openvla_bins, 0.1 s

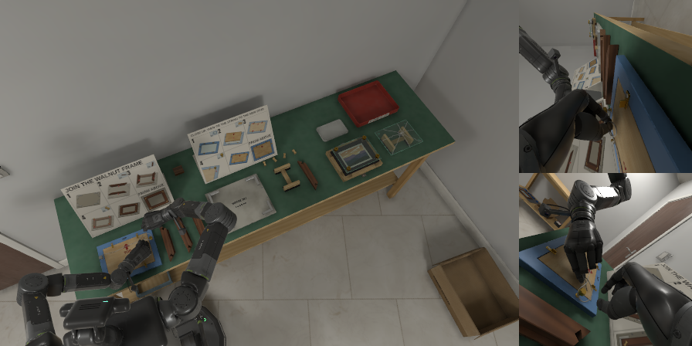R -519 263 1704, -47 40 79, -81 16 -57, 4, tips 15 34 124, 15 60 126, 6 44 74, -10 40 66, -22 39 60. L -546 333 1707, -25 -41 88, -90 43 -5, 0, tips 15 -41 124, 17 -51 125, 7 -45 63, -10 -43 56, -22 -42 51. Base. Camera 1709, 1 -46 -89

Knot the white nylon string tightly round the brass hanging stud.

128 128 128 128 128 128 9 128 128 128 128 128 128 128 128 128 128 128 128 128 128 128 128 128 128 130 128 129 0 128 128 128 128 128 128 128 128 128 128 128 128 128 128 128 128 128 128
